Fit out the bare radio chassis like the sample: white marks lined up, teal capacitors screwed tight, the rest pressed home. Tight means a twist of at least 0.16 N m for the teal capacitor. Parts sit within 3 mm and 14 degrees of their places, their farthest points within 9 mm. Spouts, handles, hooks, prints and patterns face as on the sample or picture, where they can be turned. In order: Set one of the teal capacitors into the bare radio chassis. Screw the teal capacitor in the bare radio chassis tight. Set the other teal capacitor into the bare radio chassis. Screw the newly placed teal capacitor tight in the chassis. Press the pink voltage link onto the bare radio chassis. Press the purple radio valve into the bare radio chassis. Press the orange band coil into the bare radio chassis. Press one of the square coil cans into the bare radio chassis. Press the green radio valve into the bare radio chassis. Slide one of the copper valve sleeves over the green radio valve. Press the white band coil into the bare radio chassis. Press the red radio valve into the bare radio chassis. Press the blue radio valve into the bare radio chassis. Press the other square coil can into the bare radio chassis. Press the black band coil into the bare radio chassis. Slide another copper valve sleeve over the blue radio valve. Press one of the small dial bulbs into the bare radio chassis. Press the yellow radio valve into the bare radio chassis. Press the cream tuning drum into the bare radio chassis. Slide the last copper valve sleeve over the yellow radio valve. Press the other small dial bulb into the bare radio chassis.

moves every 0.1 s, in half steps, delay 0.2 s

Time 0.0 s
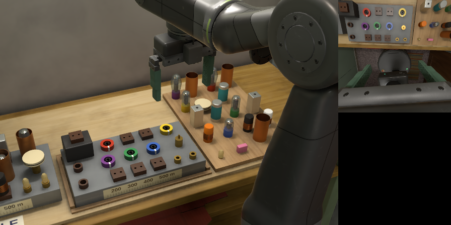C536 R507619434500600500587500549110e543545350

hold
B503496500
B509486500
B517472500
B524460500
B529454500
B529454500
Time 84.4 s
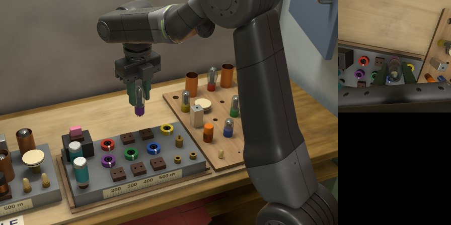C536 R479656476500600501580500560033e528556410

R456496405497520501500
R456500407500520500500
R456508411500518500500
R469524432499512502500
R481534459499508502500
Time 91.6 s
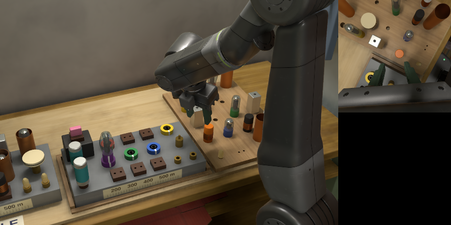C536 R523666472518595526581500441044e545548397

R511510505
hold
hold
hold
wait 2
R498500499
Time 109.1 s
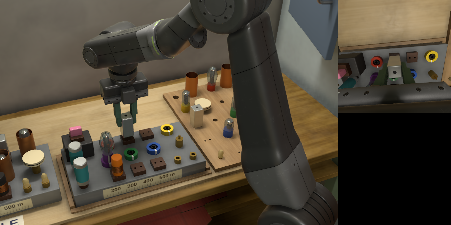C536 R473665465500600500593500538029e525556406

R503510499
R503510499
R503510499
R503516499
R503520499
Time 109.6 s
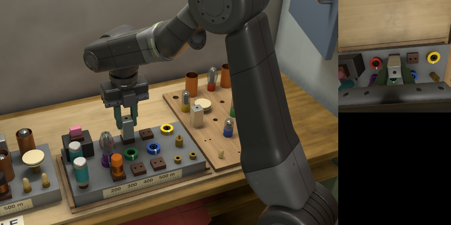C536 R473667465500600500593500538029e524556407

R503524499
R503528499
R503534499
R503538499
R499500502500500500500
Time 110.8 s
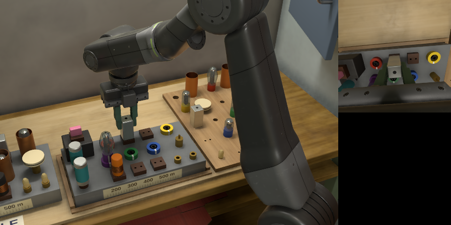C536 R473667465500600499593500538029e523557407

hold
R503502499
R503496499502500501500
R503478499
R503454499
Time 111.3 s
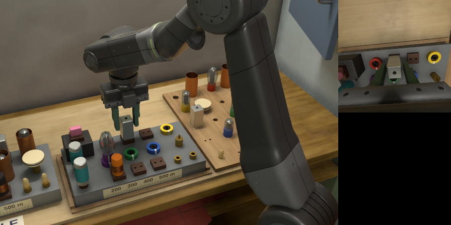C536 R473667465500600499593500537040e523557407

R508426502500494500500
R520410508500486500500
R545420522500478500500
R573446535500472500503
R591478545500468500500
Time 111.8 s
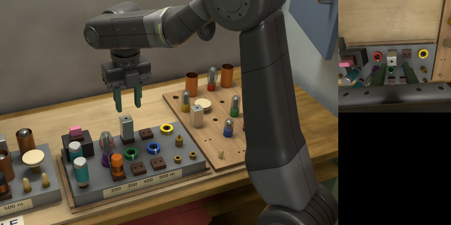C536 R476651467500600500590500544040e530553403

R596500548500466500500
R596518548501464498500
R594524548501464498500
R595528546501462498500
R592528547500462500500
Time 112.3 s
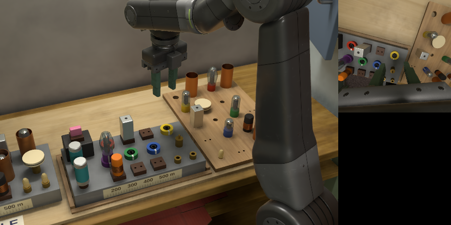C536 R500649479500600500572500570043e539551404

R593530545500462500500
R594530548503462499500
R594528548503464499500
R594528548501466498500
R593528545501470498500
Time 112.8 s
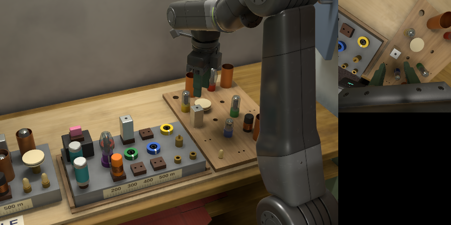C536 R525657492500600500543500590043e544552413

R589526544502472501500
R575522536502478501500
R557516526501486498500
R531508514
hold
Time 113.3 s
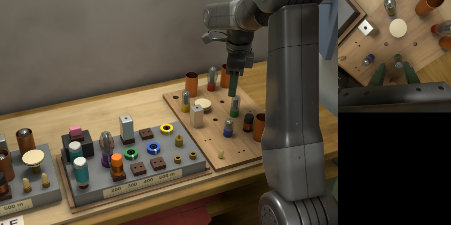C536 R548664504499600500520500598043e550556424

hold
R499498497
hold
hold
R499498497
R497500497
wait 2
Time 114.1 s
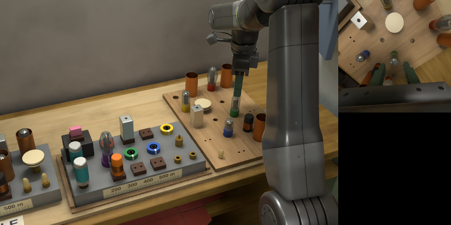C536 R550665505500600500519500598043e551557426

hold
R499516497
R499534497
R501544498
R501544498
R501542498
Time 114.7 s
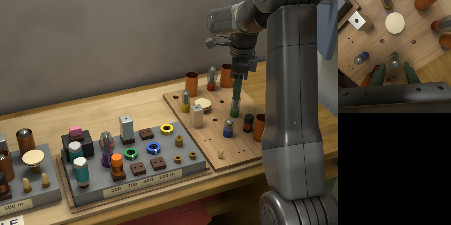C536 R550667505500600500519500598043e550558428

R501534496500498500460
R501520496500498500460
R501506498502500501460
hold
hold
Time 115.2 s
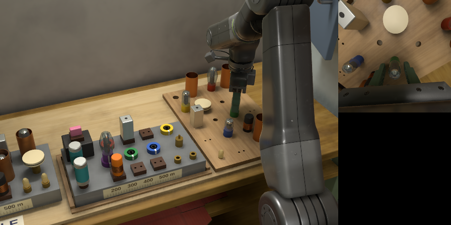C536 R550679505500600500518500598043e549561433

hold
R499500497500500500466
hold
hold
R501484498
R499466497500502500500
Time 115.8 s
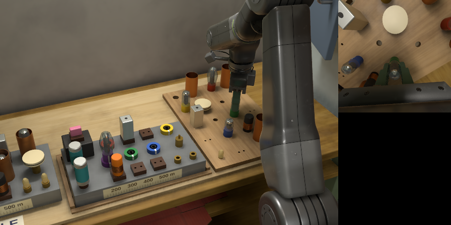C536 R550679505500600500518500598025e549561433

R494442494500506500500
R485426487500512500500
R465422470500518500500
R445430456500524500500
R429446445500526500500
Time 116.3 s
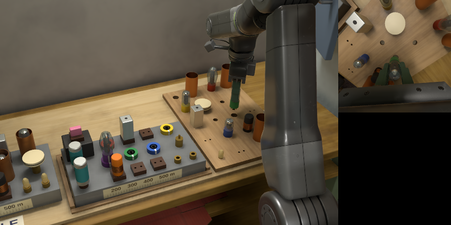C536 R548668504500600500523500597025e550557427

R423464438498528499500
R418476435497532501500
R416484434499532502500
R416490434499532502500
R416492434499534502500
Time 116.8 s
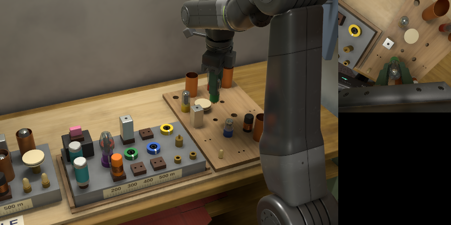C536 R532655491501600500544500590025e547551411

R416492434500534500500
R416490434500534500500
R415492436499534502500
R415492436499534502500
R416496434499532502500
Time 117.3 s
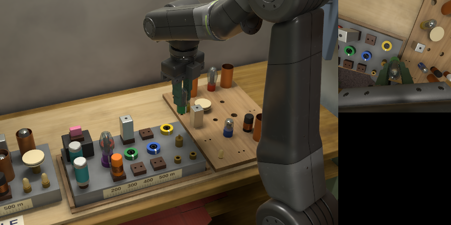C536 R507653472501600501572499570025e544549400

R416502434499528502500
R419516437499526502500
R425532443499524502500
R449546461497518501500
R474552482497510501500
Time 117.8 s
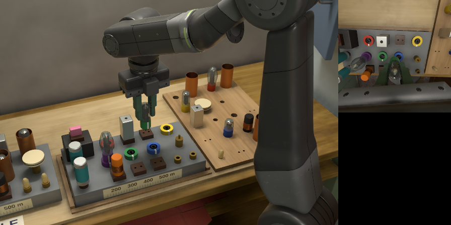C536 R484653455500600501588499547025e539549395

R491538495500506500500
R499518497
R503506499
hold
hold
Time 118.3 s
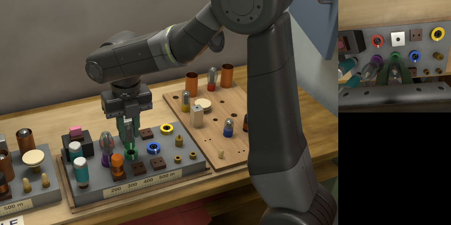C536 R476663449500600500592500538025e531551397

R502498501
hold
hold
R504498501
hold
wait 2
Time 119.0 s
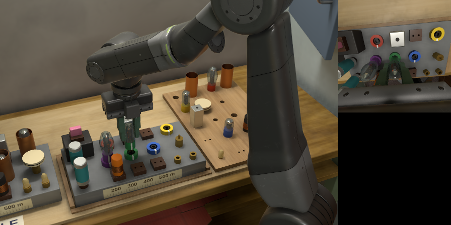C536 R476663450500600500592500538025e531552397

R503502499
R503504499
R503506499
R502508501
R502510501
R503510499
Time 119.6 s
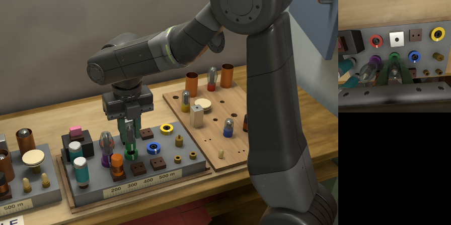C536 R477664449500600500592500538025e531552397

R503510499
R500510500
R500510500
R503510499
R503512499
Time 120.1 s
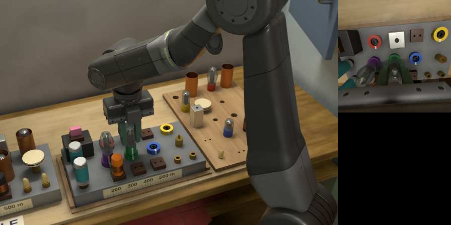C536 R477667450500600500592500538025e529552398

R503518499
R502520501
R502526501
R503530499
R503536499
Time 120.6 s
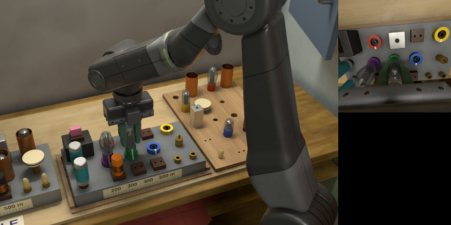C536 R477668450500600500592500538025e529553399

R503540499
R499502502
hold
hold
hold
hold
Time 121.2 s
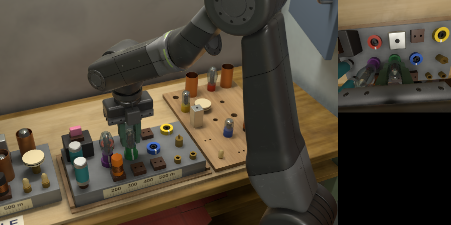C536 R477668450500600500592500538025e529553399

hold
R503510499
R503518499
R503522499
R503528499
R503532499
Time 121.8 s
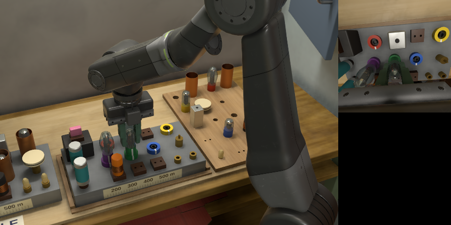C536 R477668450500600500592500538025e529553399

R503534499
R503536499
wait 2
R503520499
R503508499500500500511
R503504499
hold
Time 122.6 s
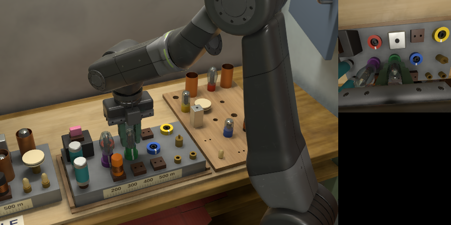C536 R477668450500600500592500538025e529553399

hold
R502496501
R502478501
R503456499
R504428499
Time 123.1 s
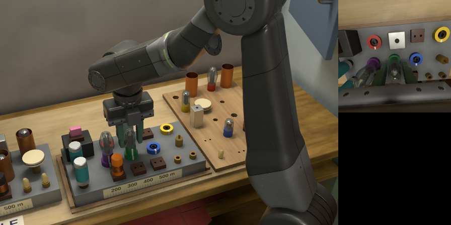C536 R477668450500600500592500538036e529553399

R512412502
R540424512
R573452522498500499520
R592482528
R597506530500500500500
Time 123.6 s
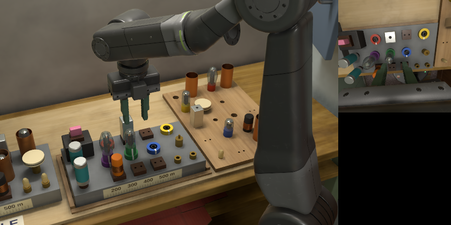C536 R480651451500600500592500538036e539549393

R597518530
R597520530
R597520532
R599520533
R599522531
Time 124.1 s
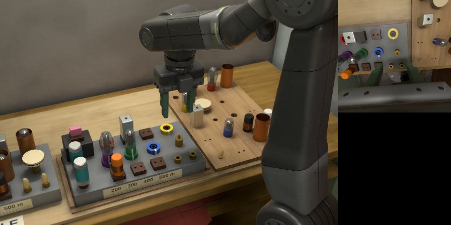C536 R508652460499600500592501538056e549547391

R597522530
R597520532
R597520532
R597522532
R597522530
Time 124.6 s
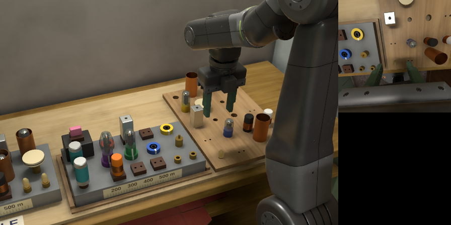C536 R535658468499600500592501538056e554547394

R596520529
R591518530
R574516525
R555512519
R529506509
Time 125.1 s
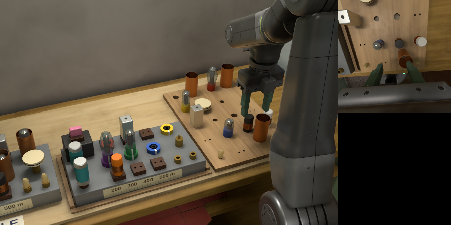C536 R560663476499600500592501538056e557548402

R510502503
hold
hold
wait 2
R497500497
hold
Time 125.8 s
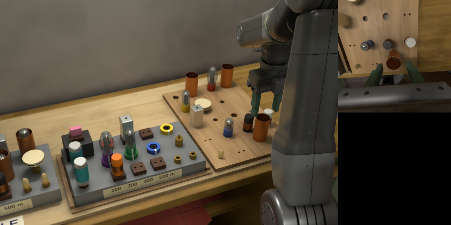C536 R565664478500600500592500538056e558549405

hold
hold
R499518497
R497536497
R498542499
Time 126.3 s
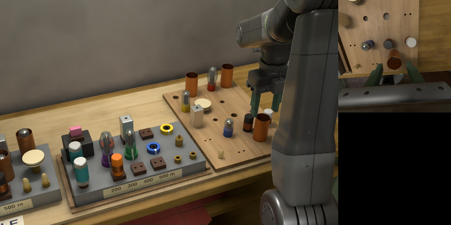C536 R565665478500600500592500538056e558549405

R498536499500500500460
R501524498500500500460
R501510498500500500460
hold
R498498499500500500460
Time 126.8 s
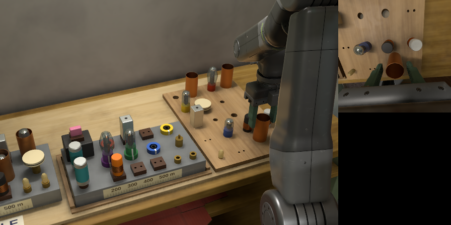C536 R565674478500600500592500538056e557551412

R498498499502500501490
R501498498502500501490
R501498498500500500490
hold
hold
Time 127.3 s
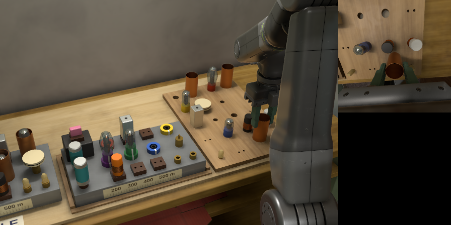C536 R565674478500600500592500538039e557551412

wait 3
R495478496
R485456493500504500500
R460438486500508500500
R436432478500510500500
R417434470500512500500
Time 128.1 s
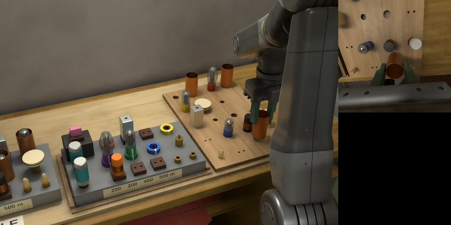C536 R564671478500600500593500538039e557550408

R409442468500514500500
R405448469500514500500
R403450468499514502500
R401452467499516502500
R401452467499518502500
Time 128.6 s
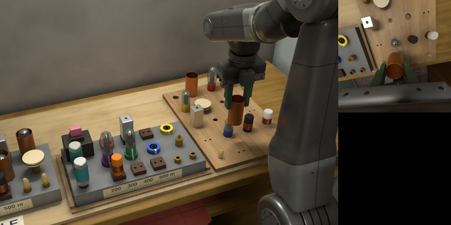C536 R542653470501600500596499526039e556546392

R401454467499518502500
R403454470499518502500
R403454470499516502500
R401454469499516502500
R401456467500516500500
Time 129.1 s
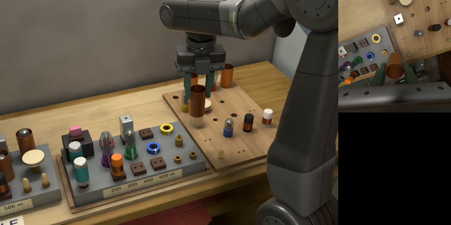C536 R515640462500600500599500511039e555546386

R399462467500516500500
R397478468499516502500
R401502469497514501500
R424544476497512501500
R450582485499512502500
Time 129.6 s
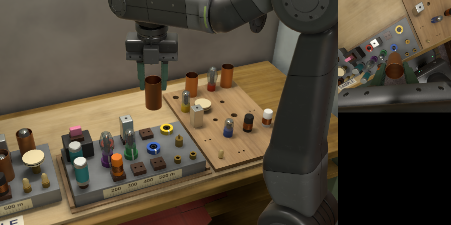C536 R488630453500600501600500496039e549547388

R477602493
R495606496500504500500
R503594499
R502574501
R502544501
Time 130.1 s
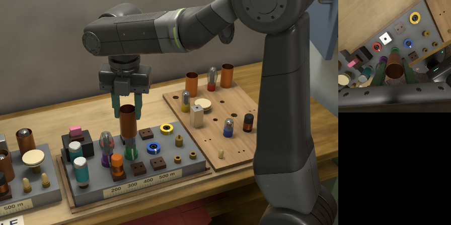C536 R476651449500600500599500487039e537549394

R503518499
R503504499
hold
R502498501
hold
